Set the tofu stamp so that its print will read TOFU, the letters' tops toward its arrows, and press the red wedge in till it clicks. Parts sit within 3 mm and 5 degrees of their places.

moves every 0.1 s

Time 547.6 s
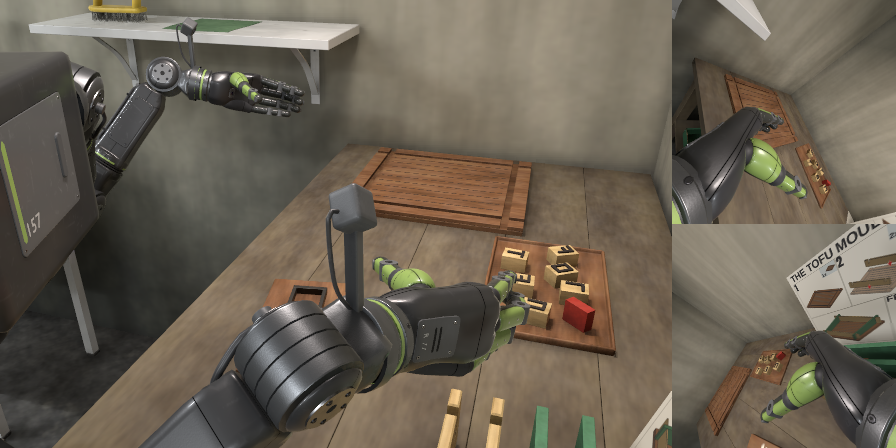C526 R524575374510523597598512487096t515488623i521606624m504606625r487607622l472604602e436607313 L472573538578513439441484421096t515512623i521394624m504394625r487393622l472396602e376618514

L500499499
Lm500502500
R500499499 Li498500500m500519499r500511501l500502501
Li496500500m500544485r500542494l502524507
Li495500500m502555462r502563467l506554496
Lm502540457r503550448l507561468
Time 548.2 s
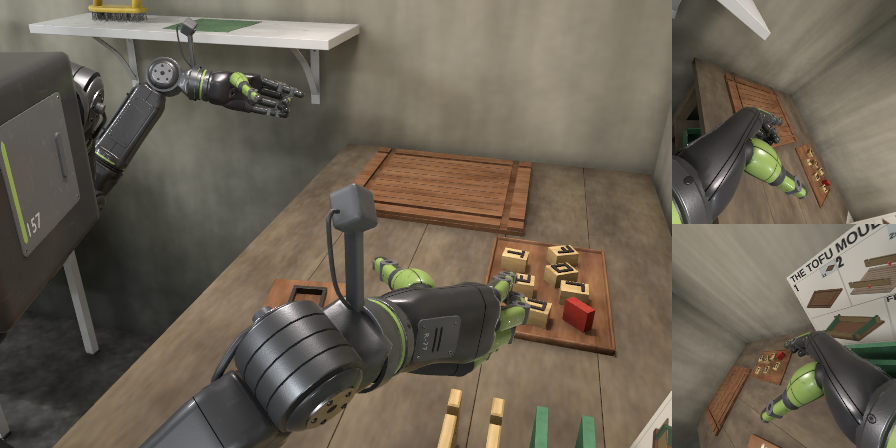C526 R524575374510523597598512487096t515488623i521606624m504606625r487607622l472604602e436607313 L472573538578513439441484421080t515512623i517394624m504440609r488438613l474424609e376618514

Li498500500m502517470l505538455
Ll501511465
Lm500501494l500500486
Lm500500495r500500498l501500496
Lr500499496l501499497
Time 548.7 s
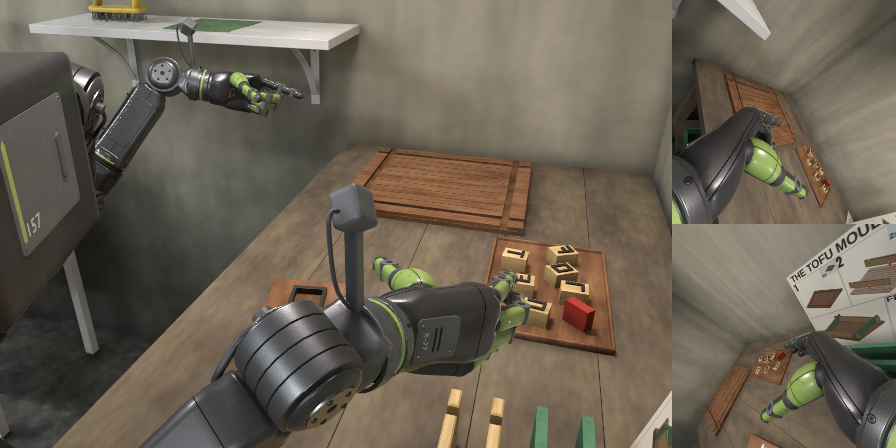C526 R524575374510523597598512487096t515488623i521606624m504606625r487607622l472604602e436607313 L472573538578513439441484421071t515512623i515395624m506457576r490461570l479462562e376618514

L503501500501501500500r500500498l501500498
L507504499502502500500r500500498l500499499
L512506497503503499500r500500498l500499499e511504499
L518508496505504499500r500500499e517507498
L524512494506505499500e520507499
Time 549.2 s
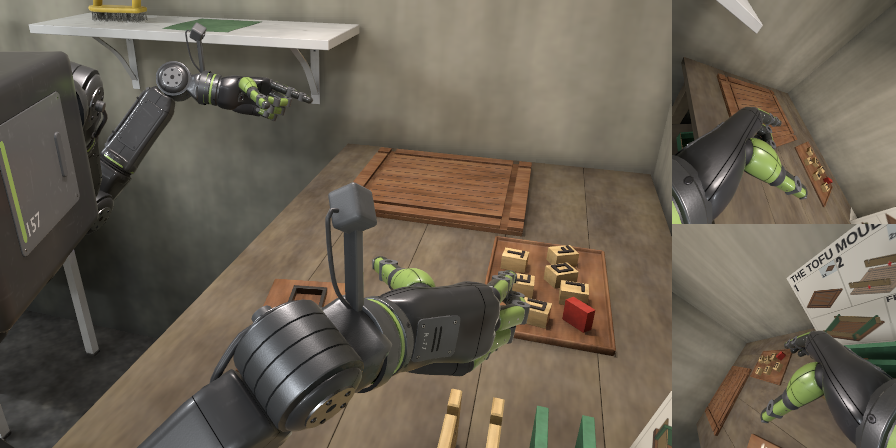C526 R524575374510523597598512487096t515488623i521606624m504606625r487607622l472604602e436607313 L477576537575515436437488423071t515512623i515394624m506457574r490460566l479461560e381619514

L529514491508506499500e522506500
L533515488510507499500e526506500
L538515484511508498500e530505499
L543516480513510498500e534504499
L546517475516511498500e537503499
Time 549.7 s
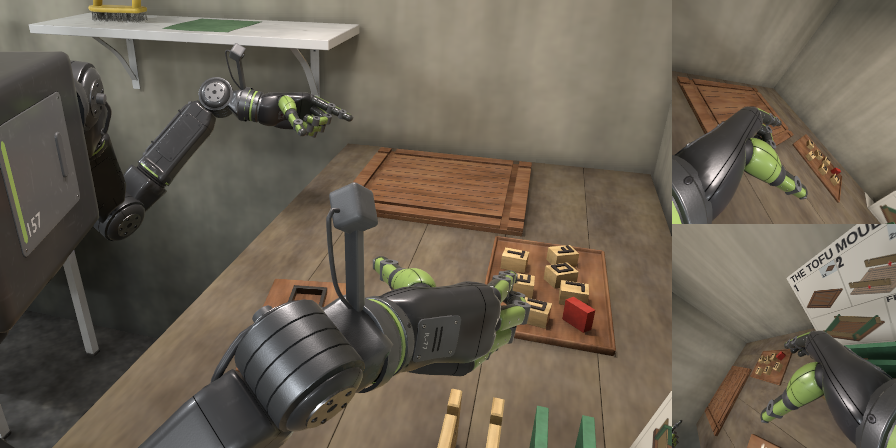C526 R524575374510523597598512487096t515488623i521606624m504606625r487607622l472604602e436607313 L496585529566526429426504433071t515512623i515394624m506457574r490460567l479461560e396622514

L548518469519512498500e539501498
L549518462521514499500e541499496
L549518456524515499500e543496494
L547517451526516499500e544494493
L544515448528517499500e545491492
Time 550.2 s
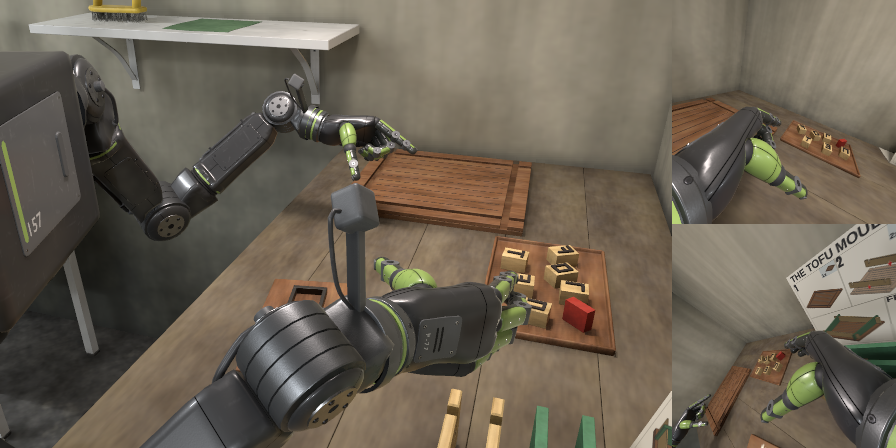C526 R524575374510523597598512487096t515488623i521606624m504606625r487607622l472604602e436607313 L523597508547555430412528463071t515512623i515394624m506457574r490460567l479461560e419620512

L541513448531518498500e545488492
L538510449532519496500e544485492
L534507452533520496500e542482492
L530504457534519495500e540479492
L527501463535518494500e536477492
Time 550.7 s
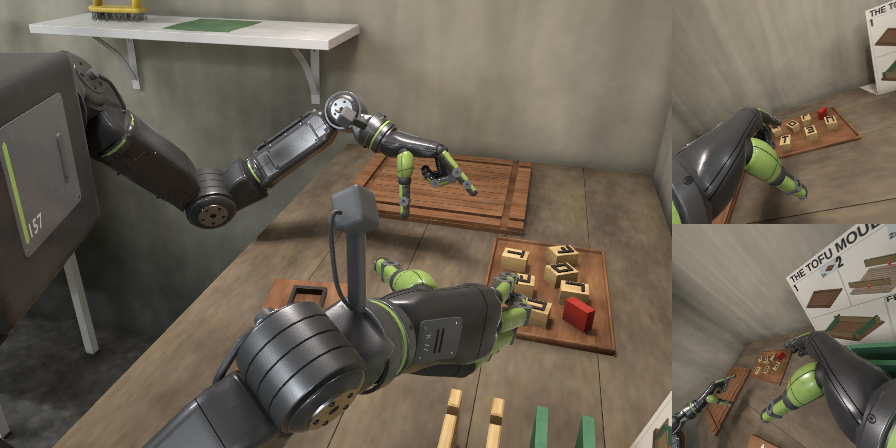C526 R524575373510523597598512487096t515488623i521606624m504606625r487607622l472604602e436607312 L543604483531587461410540518071t515512623i515394624m506457574r490460567l479461560e443612508

L524499470534517494500e533476492
L521497476533516494500
L518495481531515494500
L516493487529513495500
L515492492526511495500
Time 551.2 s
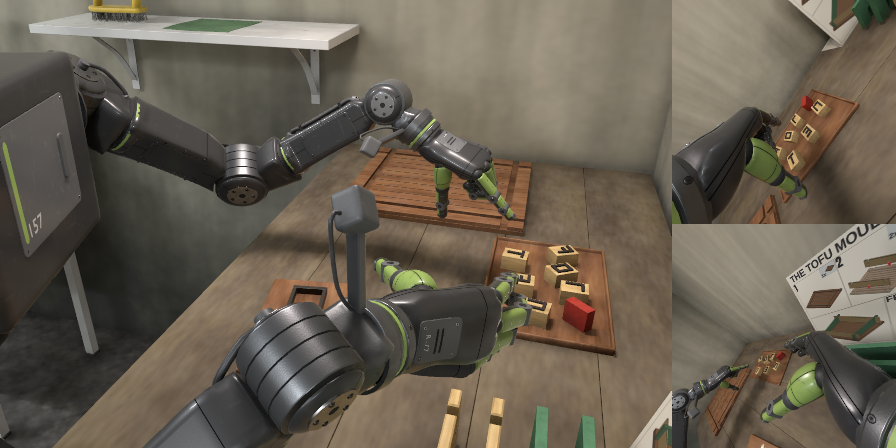C526 R524575373510523597598512487096t515488623i521606624m504606625r487607622l472604602e435607312 L555603472535593508426523563071t515512623i515394624m506457574r490460567l479461560e458599504

L512491496523510495500
L509491498520508496500
L508492499516506497500e510485498
L506494500512504498500e508487499
L503495502508502499500
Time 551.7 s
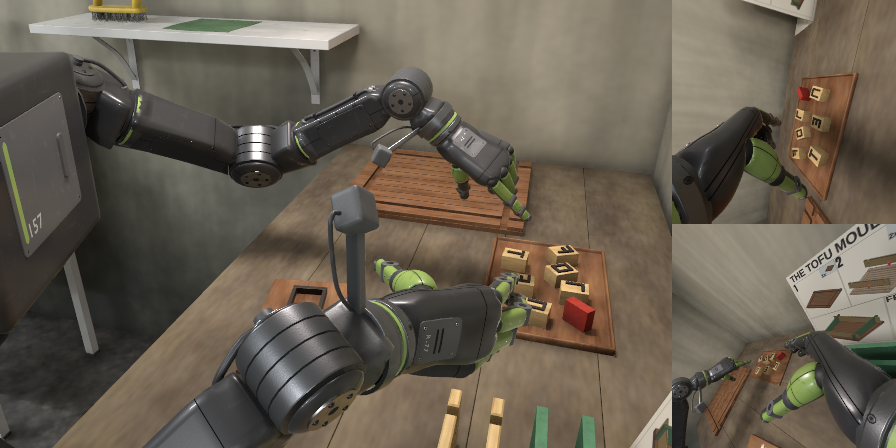C526 R524575373510523597598512487096t515488623i521606624m504606625r487607622l472604602e435607312 L561599472544583534436502577071t515512623i515394624m506457574r490460567l479461560e464590502

hold
L499498500500501500500
hold
hold
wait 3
L498498501
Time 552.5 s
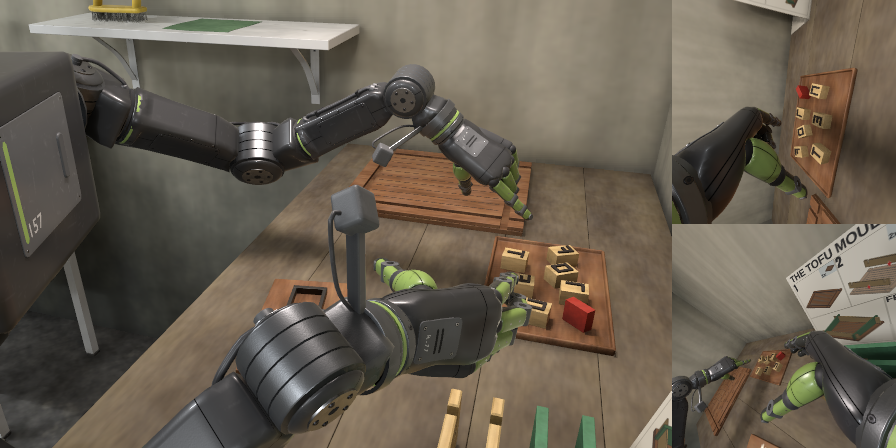C526 R524575373510523597598512487096t515488623i521606624m504606625r487607622l472604602e435607312 L561598472544582536437500578071t515512623i515394624m506457574r490460567l479461560e465589502

hold
hold
hold
B500502497
B498510490
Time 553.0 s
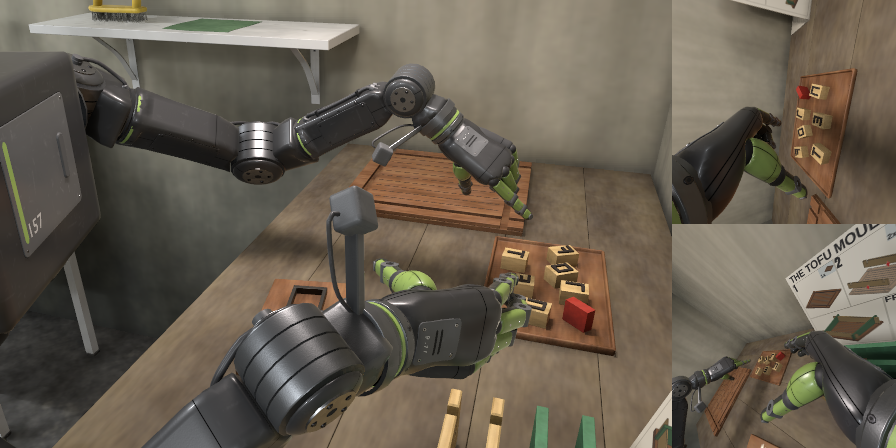C526 R524575373511523597598512486096t515488623i521606624m504606625r487607622l472604602e435607313 L561598472544582536438500578071t515512623i515394624m506457574r490460567l479461560e465589502

B496520479
B494531467
B493540457
B492548448
B492555441
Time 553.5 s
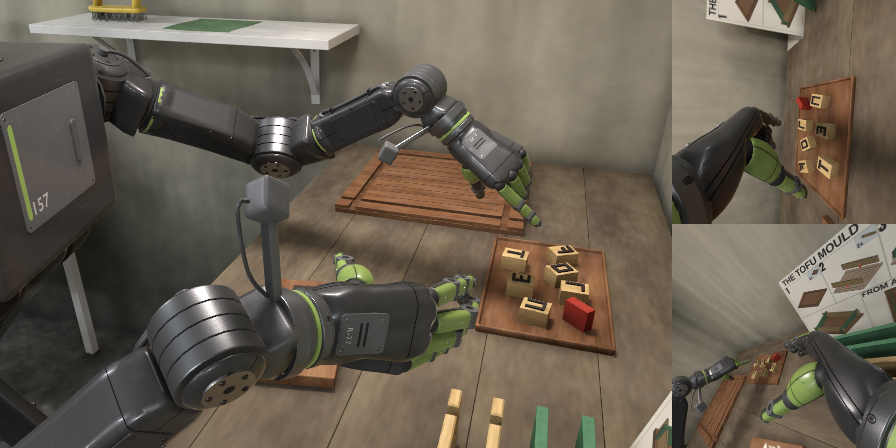C526 R512575374525523594595512472096t515488623i521606624m504606625r487607622l472604602e418607325 L565598466549582528450500587071t515512623i515394624m506457574r490460567l479461560e473589510

B492561435
B491564432
B491566430
R499499501 B491566430
L499499500 B491564431
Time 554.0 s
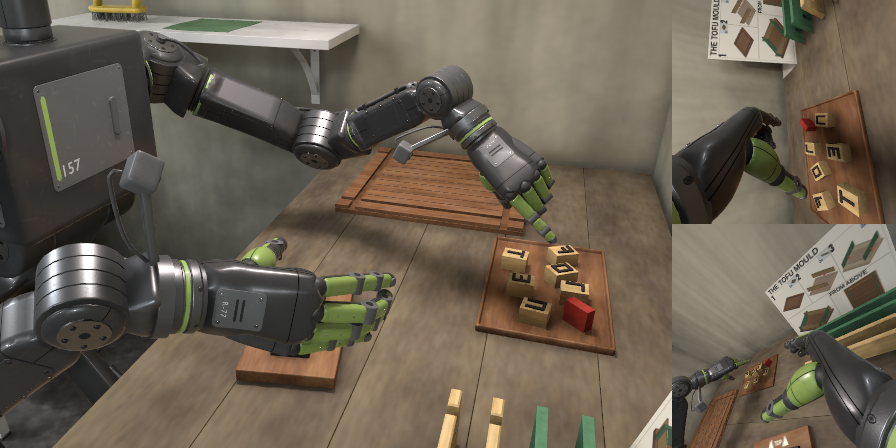C526 R495575379549523584584512448096t515488623i521606624m504606625r487607622l472604602e392607356 L570598454555582515474500597071t515512623i515394624m506457574r490460567l479461560e492589520

B491561435
B492556440
B492549448
B493540456
B495531466
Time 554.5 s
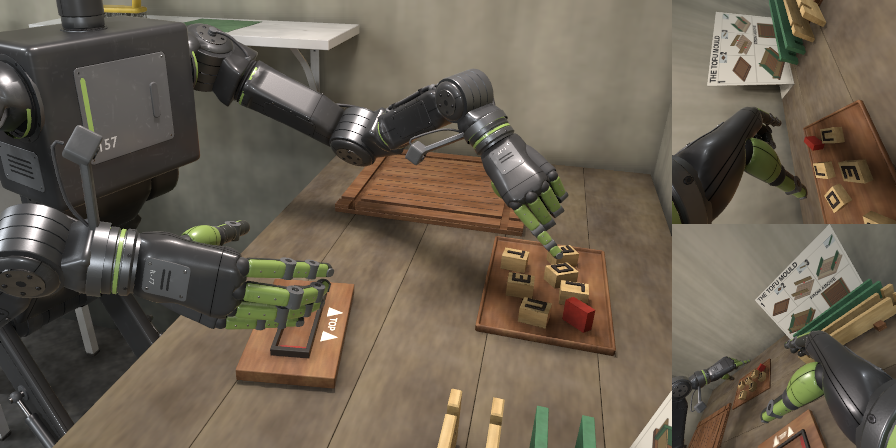C526 R483575387565523573572512432096t515488623i521606624m504606625r487607622l472604602e376607386 L571598445557582503494500600071t515512623i515394624m506457574r490460567l479461560e509589525

B497521477
B498511489
hold
hold
hold
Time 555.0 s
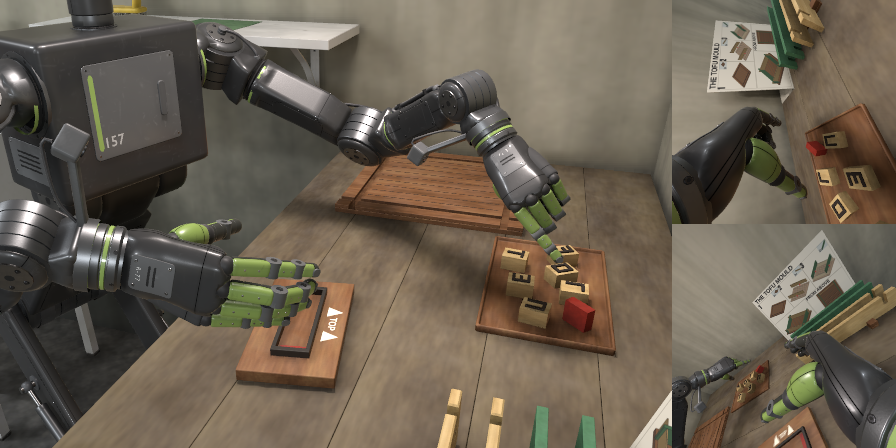C526 R481576387567523571570512430096t515488623i521606624m504606625r487607622l472604602e374607393 L571598443557582502497500600071t515512623i515394624m506457574r490460567l479461560e513589525

hold
hold
L500502501500496500500t500494502i500506502
L499505499500492500500t500488501i500511501
L499507497500487500500i500512501
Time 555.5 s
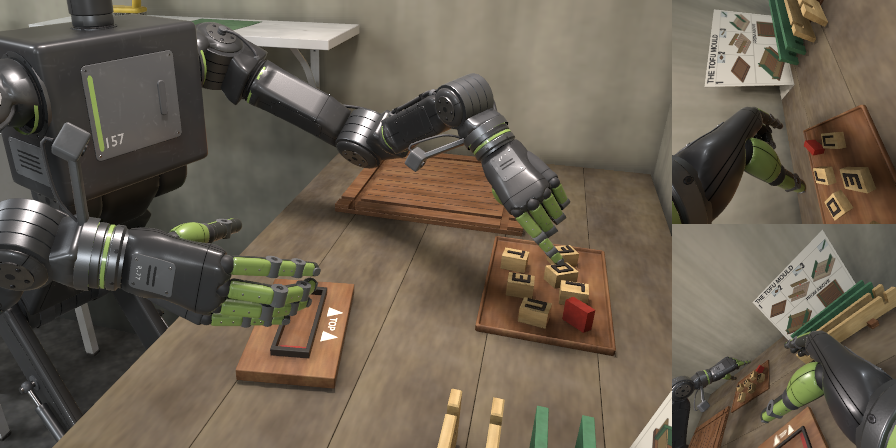C526 R481575387567523571570512430096t515488623i521606624m504606625r487607622l472604602e374607393 L571600443556582506489500599058t515503625i515404626m506457574r490460567l479461560e512590524

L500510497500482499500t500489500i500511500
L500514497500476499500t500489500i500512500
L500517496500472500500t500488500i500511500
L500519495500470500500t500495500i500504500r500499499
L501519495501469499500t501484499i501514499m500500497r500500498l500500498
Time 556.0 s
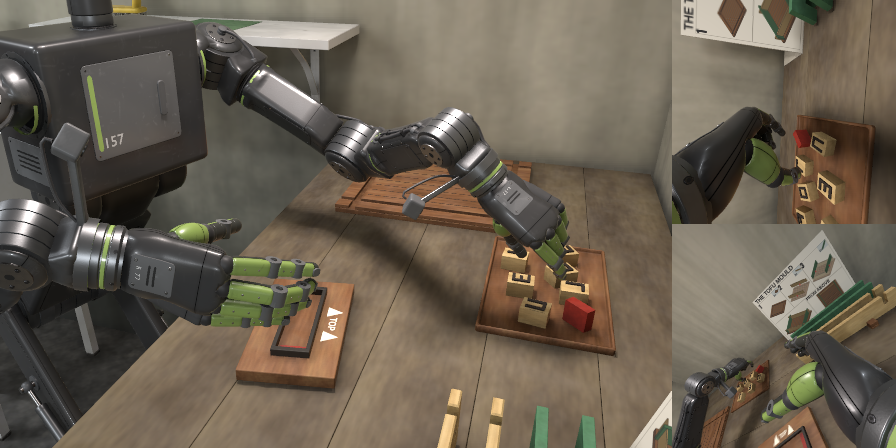C526 R481575387567523571570512430096t515488623i521606624m504606625r487607622l472604602e374607393 L571609441546583532444500583037t515489625i515418626m506457574r490460566l479461559e507592513

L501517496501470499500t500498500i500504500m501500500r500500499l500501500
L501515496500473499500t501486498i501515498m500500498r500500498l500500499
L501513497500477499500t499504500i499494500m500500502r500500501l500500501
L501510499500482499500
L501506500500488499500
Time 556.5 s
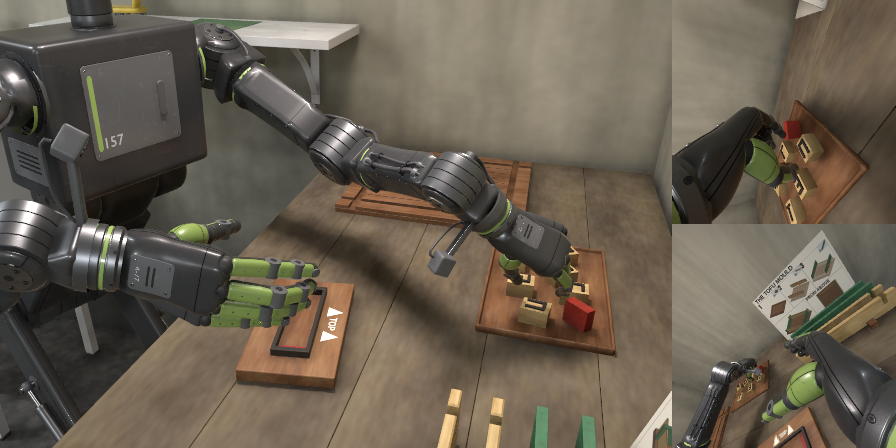C526 R481575387567523571570512430096t515488623i521606624m504606625r487607622l472604602e374607393 L571617439529582549414500551031t515485624i515421625m506457574r490460566l479461559e501586496

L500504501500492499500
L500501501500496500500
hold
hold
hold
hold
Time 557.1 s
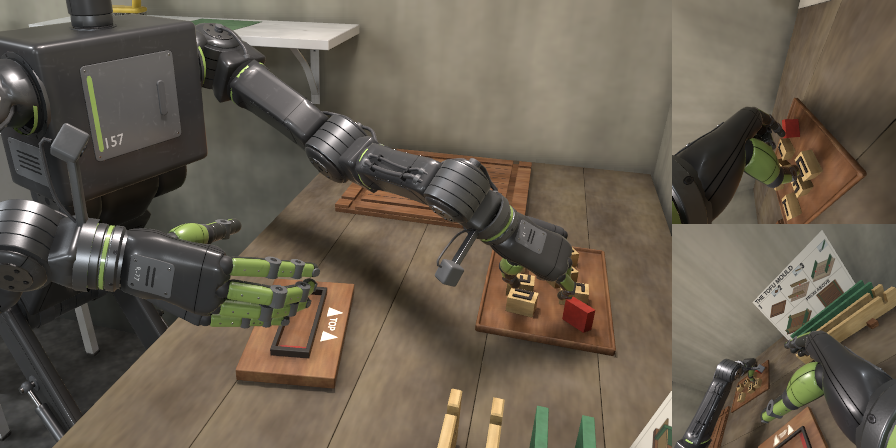C526 R481575387567523571570512430096t515488623i521606624m504606625r487607622l472604602e374607393 L571618439527582551411500546033t515486624i515420625m506457575r490460566l479461559e500584493

L498501507
L496504512500499500500
L495506517
L495507517500499500500
L496511513500499500500
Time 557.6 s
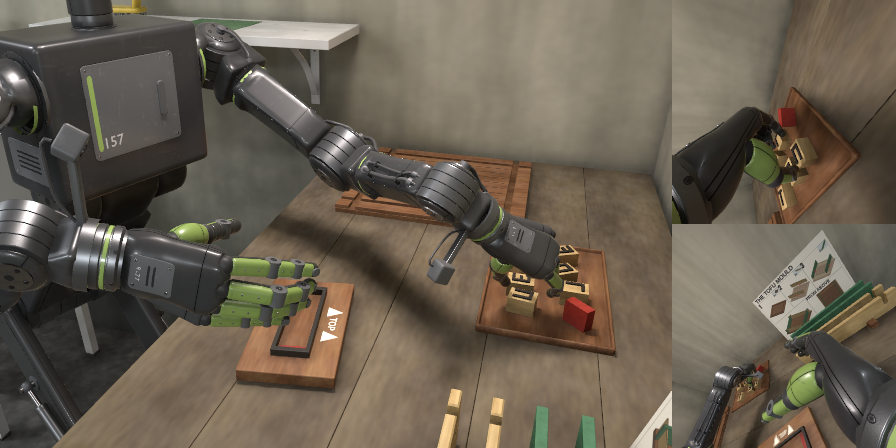C526 R481575387567523571570512430096t515488623i521606624m504606625r487607622l472604602e374607393 L569621446526582551411500545033t515486624i515420625m506457575r490460566l479461559e501591499

L498513506
L499512502
L499510501
L499505501
hold
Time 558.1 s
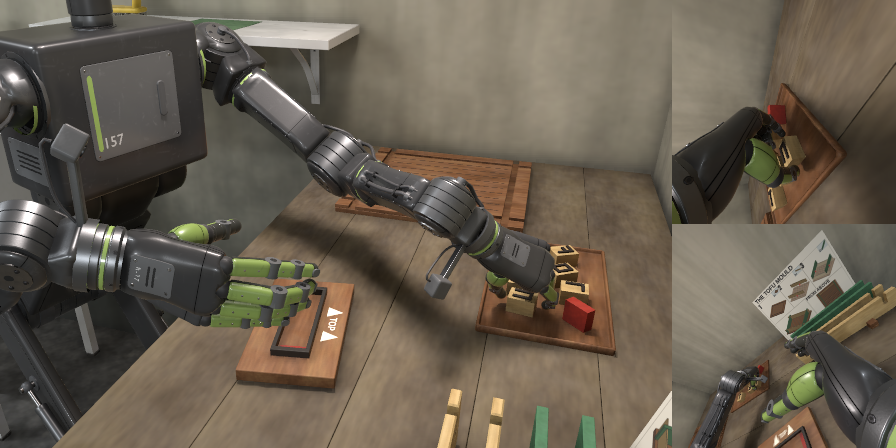C526 R481575387567523571570512430096t515488623i521606624m504606625r487607622l472604602e374607393 L569627446526582551411500545033t515486624i515420625m506457575r490460566l479461559e500593501

hold
Lt500494500i500505500
hold
Lt500494500i500505500
Lt500496500i500505500
Lt500496500
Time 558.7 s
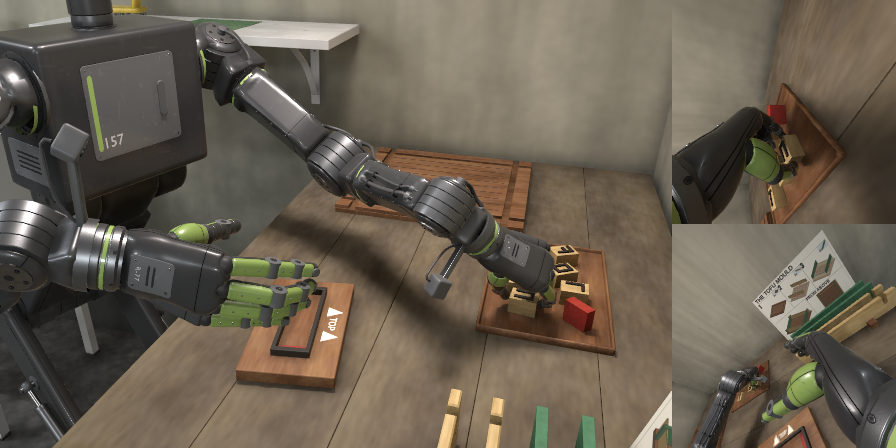C526 R481575387567523571570512430096t515488623i521606624m504606625r487607622l472604602e374607393 L569627446526582551411500545023t515479624i515426625m506457575r490460566l479461559e500593501

Li500505500
Lm500500499
Lt501489498i501511498m500500497r500499498l500500498
Lt501481495i502518495r500500497l501500497
Lt502480495i503519495m500500497
Lt502479495i503520495m500500497r500500497l501499497
L500495501m500500497r500500497
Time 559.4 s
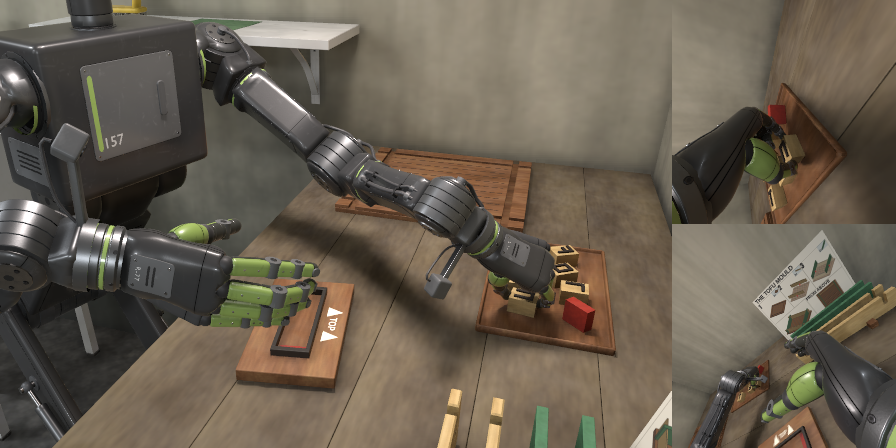C526 R481575387567523571570512430096t515488623i521606624m504606625r487607622l472604602e374607393 L569626446526582551411500545020t515478624i516428625m506456570r491460562l479460556e500593501

L500488501m500500497l500500498
L498478501500501500500m500500497r500500497l500500498
L495470502500504500500
L488471502500511501500m500500497r499500497l500499498
L478481503500520501500
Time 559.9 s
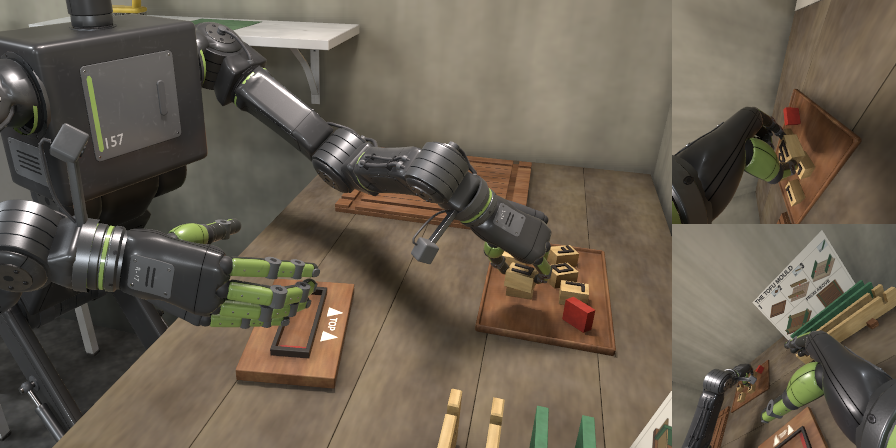C526 R481575387567523571570512430096t515488623i521606624m504606625r487607622l472604602e374607393 L565614446532582548417500556020t515477624i516428625m506456565r490460558l479460553e502593504

L470489503501527502500e505519534
L467493503502530502500m500499498r500499499l500499499e505516535
L467493503502531502500
L467494503501532502500
L466494503501532502500m500499499r500498499
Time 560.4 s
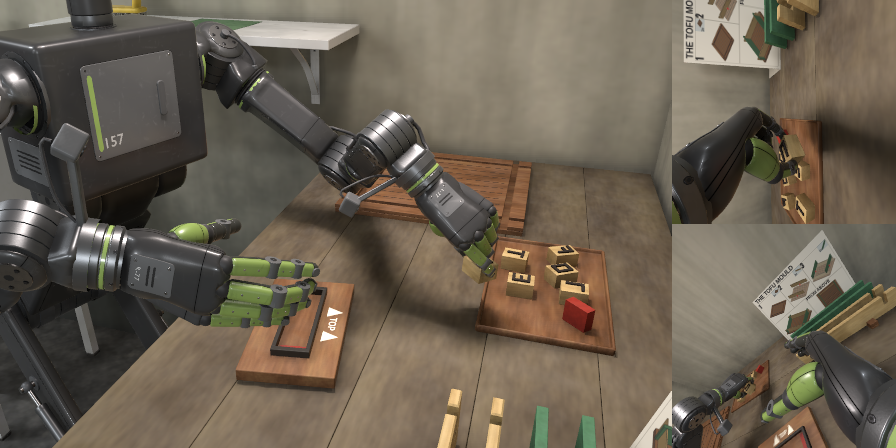C526 R481575387567523571570512430096t515488623i521606624m504606625r487607622l472604602e374607393 L548611446552582525461497592020t515477624i516428625m506455563r490459557l478459551e504602522

L466494504501532501500
L467495504502532501500
L468496504502531501500
L468496503502531501500
L468498503502532501500
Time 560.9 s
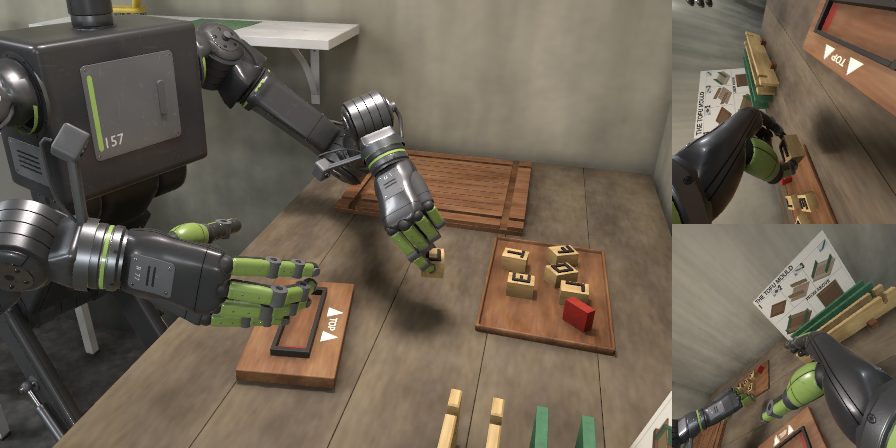C526 R481575387567523571570512430096t515488623i521606624m504606625r487607622l472604602e374607393 L531608447558581495519492598021t515477624i516428625m506455562r490458556l478459551e506603536

L469499503501532501500
L469499503501531501500
L469500503501532501500
L469502503501532500500
L470503503501532500500
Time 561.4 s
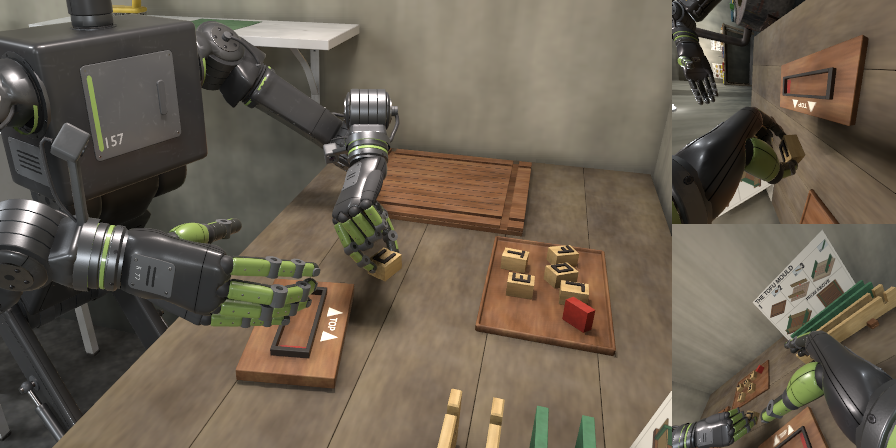C526 R481575387567523571570512430096t515488623i521606624m504606625r487607622l472604602e374607393 L513609447547581465571489570021t515477624i516428625m506455562r490458556l478459551e507601544

L470503502501532500500
L470503502501532499500
L470504502501531499500
L471504502501531499500
L473503501501529499500
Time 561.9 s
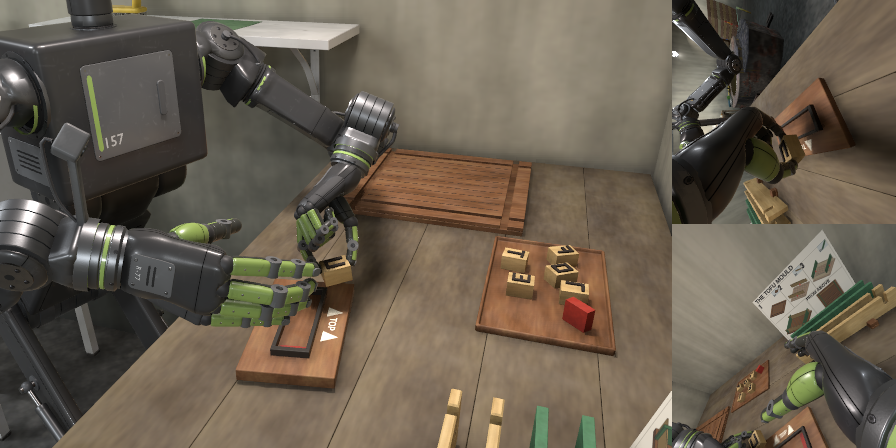C526 R481575387567523571570512430096t515488623i521606624m504606625r487607622l472604602e374607393 L496611447522581446597486518021t515477624i516428625m506455562r490458556l478459551e508600542

L476503501500526499500t503479495r500499499
L480503501500522500500
L484505501500516500500
L491507501500509499500
L495506501500505500500
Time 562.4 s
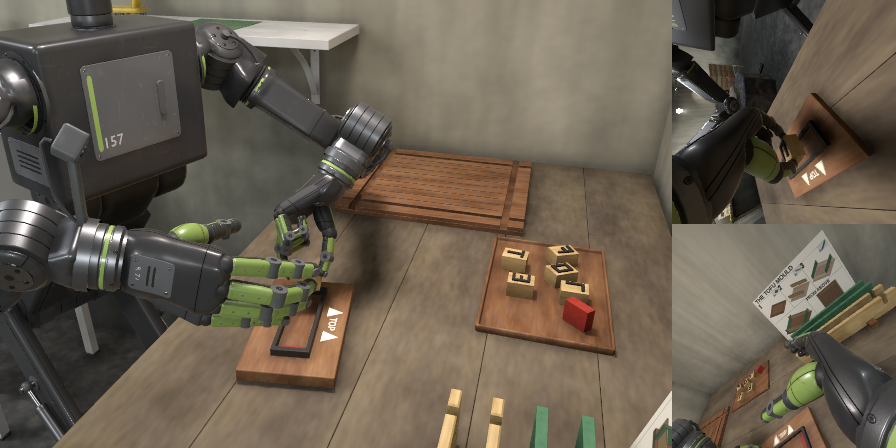C526 R481575387567523571570512430096t515488623i521606624m504606625r487607622l472604602e374607393 L487615447506581441598484488021t516477624i516428625m506455562r490457556l478459551e508600536

L498503501
hold
hold
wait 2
L501504504498501499500
L502508507497502499500
